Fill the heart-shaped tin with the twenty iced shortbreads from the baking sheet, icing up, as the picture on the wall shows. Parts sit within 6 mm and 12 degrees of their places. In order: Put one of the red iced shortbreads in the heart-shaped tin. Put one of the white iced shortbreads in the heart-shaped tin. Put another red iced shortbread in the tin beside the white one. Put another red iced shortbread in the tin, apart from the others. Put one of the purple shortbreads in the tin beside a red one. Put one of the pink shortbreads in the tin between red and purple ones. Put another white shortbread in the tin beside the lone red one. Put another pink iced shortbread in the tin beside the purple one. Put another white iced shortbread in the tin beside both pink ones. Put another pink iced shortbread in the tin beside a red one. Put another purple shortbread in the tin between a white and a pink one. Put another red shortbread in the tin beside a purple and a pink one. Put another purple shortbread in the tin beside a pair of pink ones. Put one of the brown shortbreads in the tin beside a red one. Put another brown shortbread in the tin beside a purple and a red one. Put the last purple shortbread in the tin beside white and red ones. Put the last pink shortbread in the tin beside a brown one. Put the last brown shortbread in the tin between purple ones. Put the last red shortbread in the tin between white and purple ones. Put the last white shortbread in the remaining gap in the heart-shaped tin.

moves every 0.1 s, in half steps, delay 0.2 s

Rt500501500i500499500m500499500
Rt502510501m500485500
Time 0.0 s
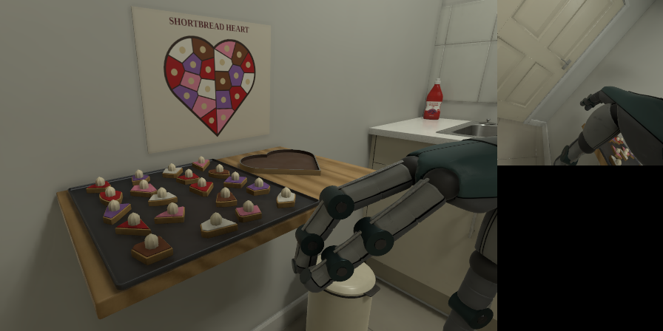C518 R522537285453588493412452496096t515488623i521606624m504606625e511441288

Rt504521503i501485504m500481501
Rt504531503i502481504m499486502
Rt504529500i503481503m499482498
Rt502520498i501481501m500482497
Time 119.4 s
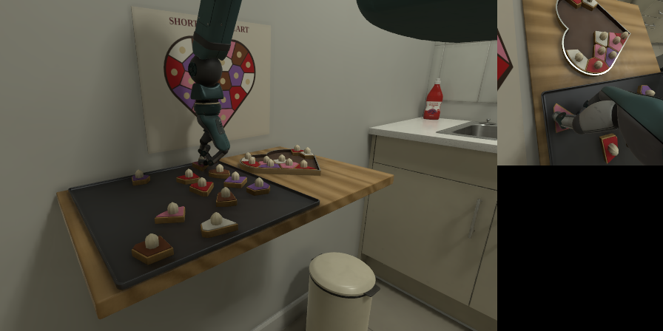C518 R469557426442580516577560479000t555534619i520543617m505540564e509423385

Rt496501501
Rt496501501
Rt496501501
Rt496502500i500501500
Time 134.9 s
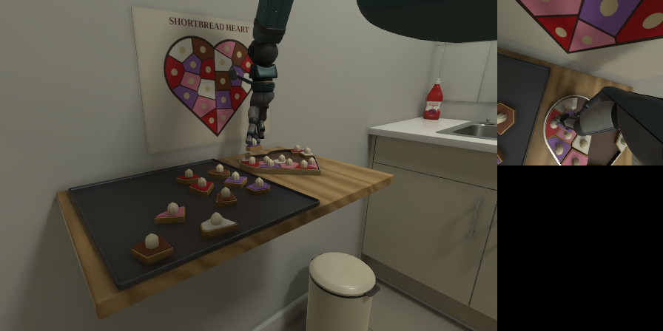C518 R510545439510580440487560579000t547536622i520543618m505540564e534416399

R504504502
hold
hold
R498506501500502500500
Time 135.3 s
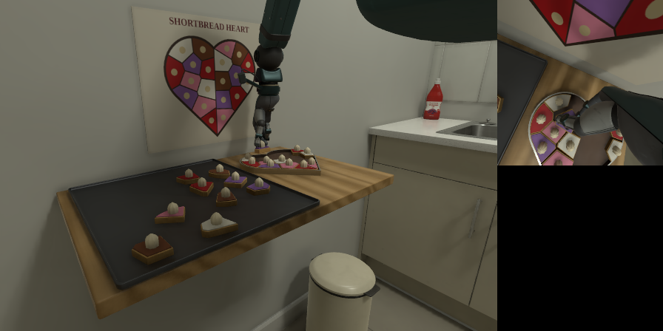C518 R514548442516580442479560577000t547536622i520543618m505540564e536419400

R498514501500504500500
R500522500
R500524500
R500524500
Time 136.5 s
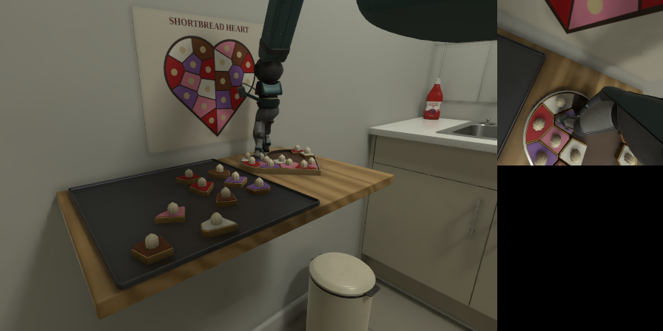C518 R514556442515580441481560577000t547536622i520543618m505540564e535426402

hold
Rt503499499i500501500
hold
Rt503499498
Rt503499499
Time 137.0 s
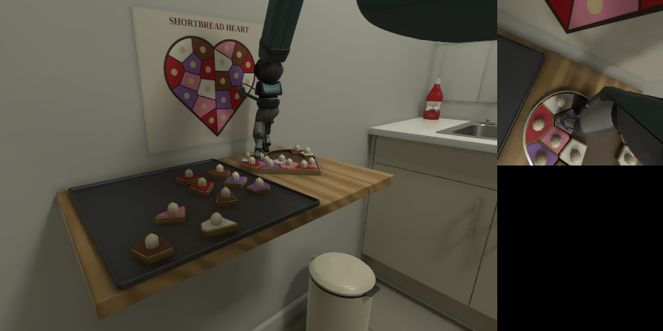C518 R514556442515580441481560577000t548535622i520543618m505540564e535426402

Rt502499499
Rt500498500i500499500
Rt500499500
Rt500499500
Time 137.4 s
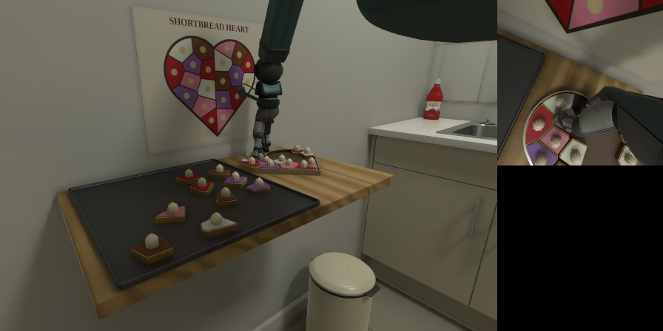C518 R514556442515580441481560577000t552534620i520544618m505540564e535426402

Rt501498500
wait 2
R502498499t505496498
R503494500t505496498
R503488500
R501480502
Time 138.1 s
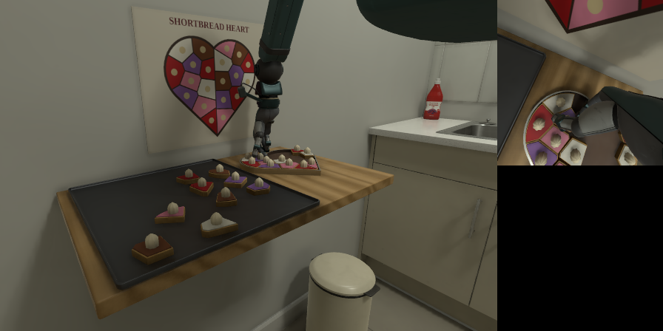C518 R514556442515580441481560577000t554531619i520543618m505540564e535426402

R500470500
R499466498
R487472490500496500500
R471482479500488500500
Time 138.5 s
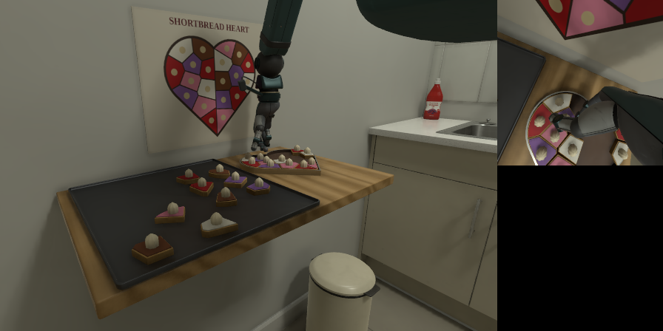C518 R514551442515580442481560577000t558528618i520543618m505540564e535422401

R446490464500480500500
R424492448500472500500
R405496434500464500500
R396500426500460500500
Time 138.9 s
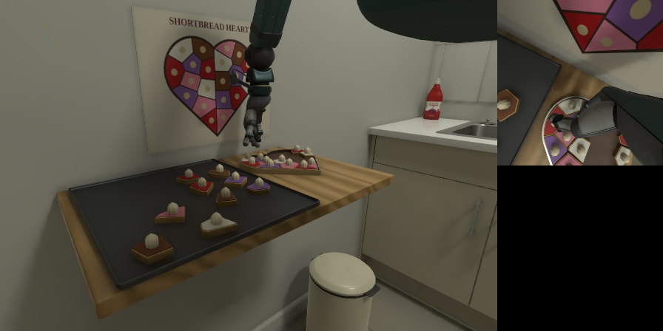C518 R506547436521580444472560575000t558527618i520543618m505540564e532418398

R391500423500460500500
R392500424500460500500
R406504432500464500500
R420508440500470500500
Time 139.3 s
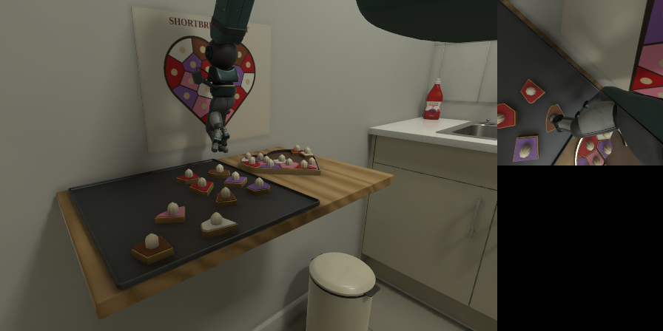C518 R484547421536580452452560564000t558527618i520543618m505540564e517417389

R444512460500478500500
R466518476500488500500
R484514490500494500500
hold
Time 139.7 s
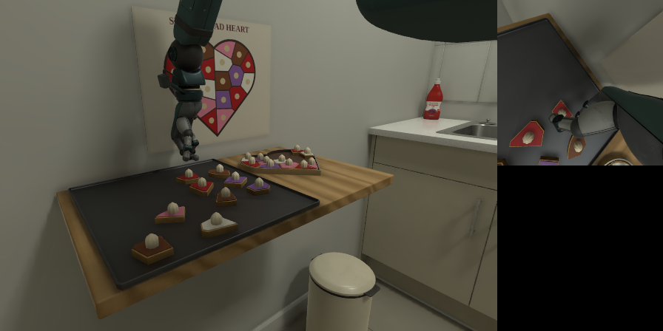C518 R469549410545580460440560552000t558527618i520543618m505540564e507420381

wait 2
Rt501494500
Rt497509501
Rt497511501
hold
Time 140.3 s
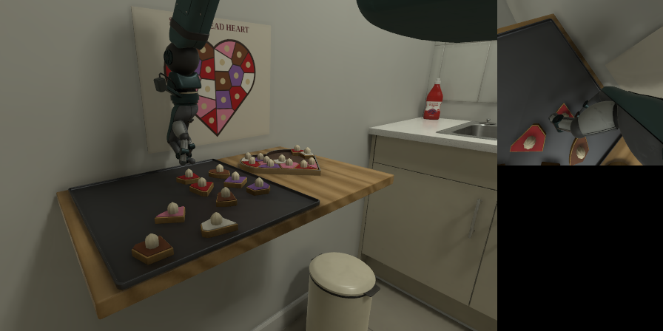C518 R468550409546580461439560551000t558526618i520543618m505540564e505422380

Rt499504500
hold
hold
hold
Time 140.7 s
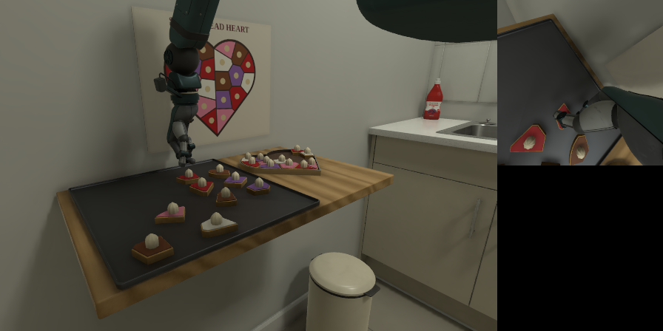C518 R468550409546580461439560552000t555537619i520543618m505540564e505422380

hold
R500508500t500498500
R502516499
R502522499t500499500
R500524500
R500520500t500501500
R500514500
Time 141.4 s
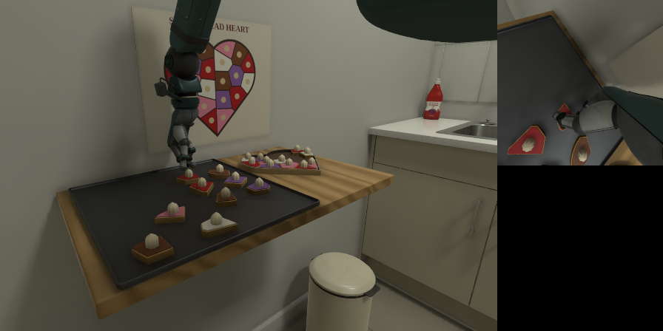C518 R468553409546580461439560552000t555535619i520543618m505540564e505424381

hold
R500502500
hold
hold
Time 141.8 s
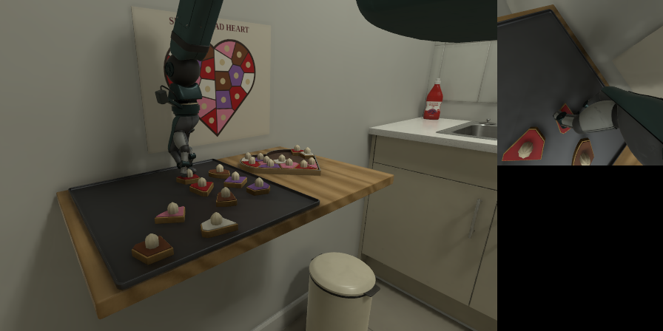C518 R468556409546580461439560552000t555536619i520543618m505540564e504427381

Rt496498502
hold
Rt496499501
Rt496499501
Rt496500501
Rt496501501
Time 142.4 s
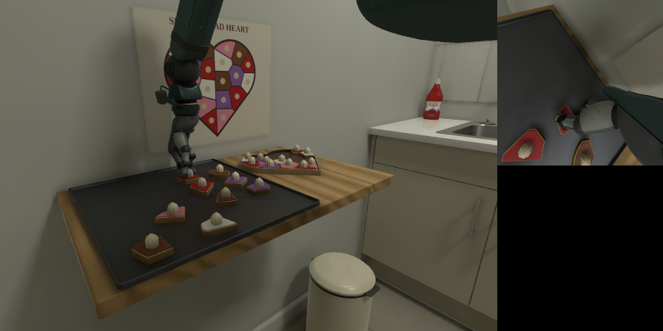C518 R468556409546580461439560552000t551534620i520543618m505540564e504427381

Rt496504500i500501500
hold
Rt497504500
hold
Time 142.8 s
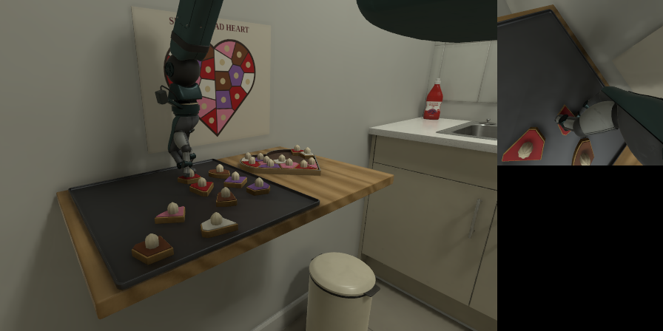C518 R468556409546580461439560552000t548535621i520543618m505540564e504427381

Rt497502500
Ri500499500
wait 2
R501500502
R501498502
R500494500
R500486500
R500476500
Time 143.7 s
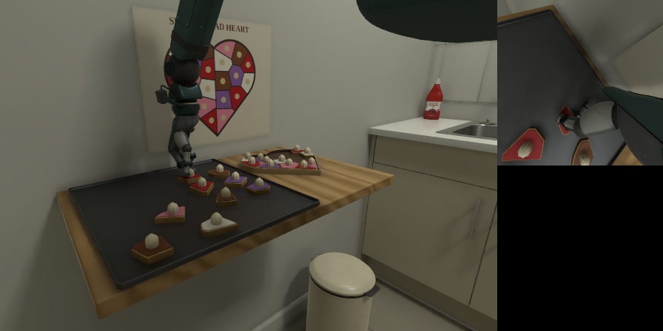C518 R468556409546580461439560552000t547535621i520543618m505540564e504427381

R500468500
R503462500500502500500
R511464507500510500500
R524472514500520500500
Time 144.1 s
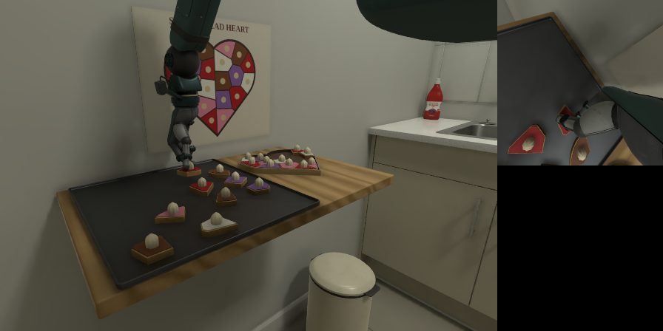C518 R468551409546580461439560552000t547535621i520544618m505540564e505423381

R544480527499534498500
R561488539499548498500
R577494546500560500500
R585498550500566500500
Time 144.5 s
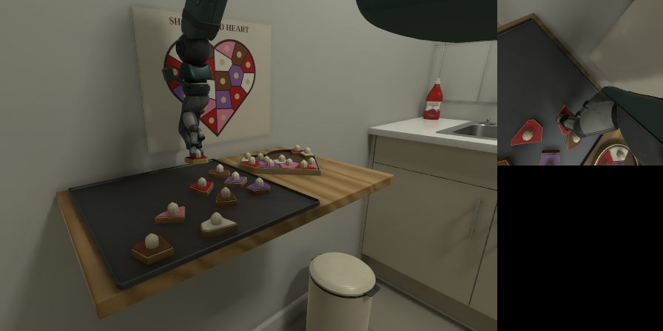C518 R473546412540580455447560560000t547535621i520544618m505540564e509417382

R591500551500570500500
R591500551500572500500
R591498551500572500500
R591500548500570500500
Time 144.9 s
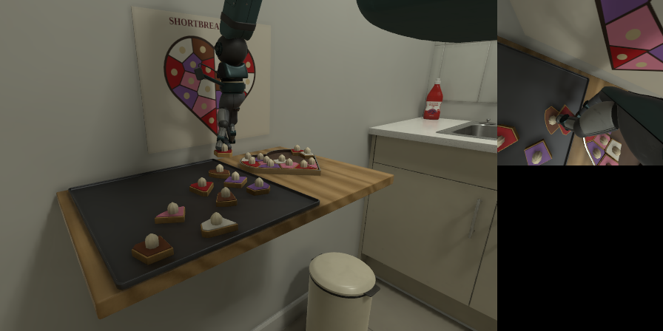C518 R490545422514580442481560578000t547535621i520544618m505540564e520413390

R593500547500570500500
R589500545500568500500
R578502541500560500500
R564506533500552500500
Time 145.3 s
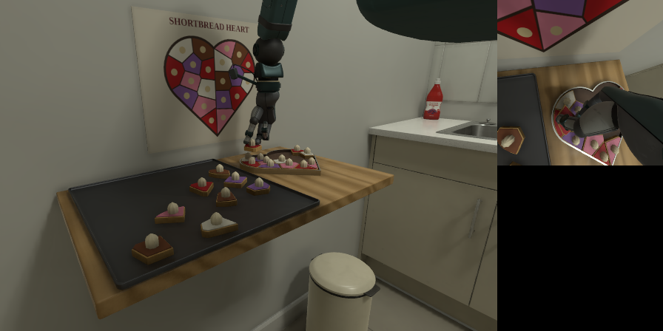C518 R508545433482580442523560576000t547535621i520544618m505540564e534411396

R544512524500536500500
R528516516500522500500
R513512507500510500500
hold
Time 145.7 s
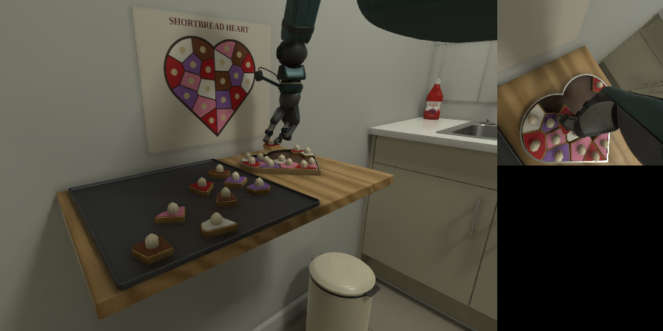C518 R522547441461580454551560561000t547535621i520544618m505540564e543412400

hold
hold
R499506498500512500500
R498512497500522500500
R498520497500516500500
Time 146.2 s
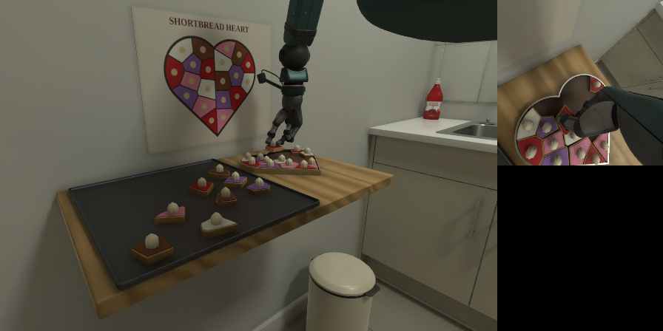C518 R523548441460580455553560559000t547535621i520544618m505540564e544413401

R499524498
R500526500
R500522500
R502516499
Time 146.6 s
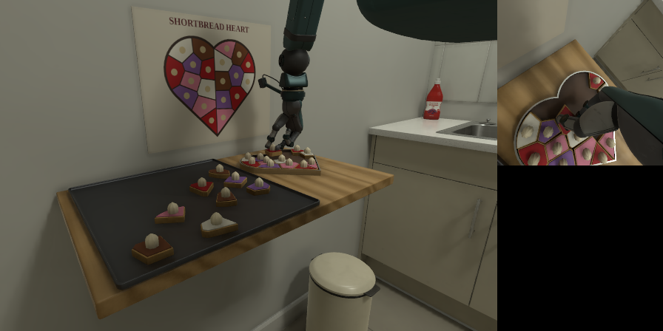C518 R523552441456580459559560554000t547535621i520544618m505540564e544416402

R502512496
R500508497
R500506500
hold
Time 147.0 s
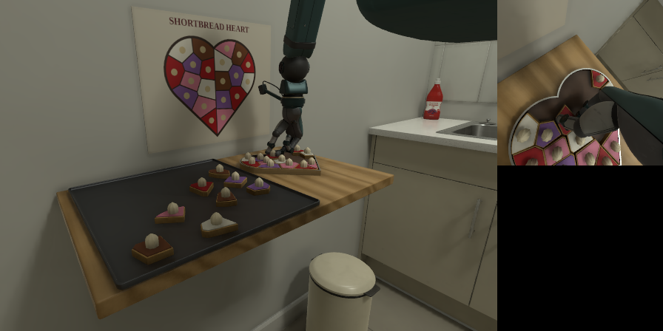C518 R523555441456580459559560554000t547535621i520544618m505540564e543419403

hold
hold
Rt502499499
Rt503499499
Rt503499499
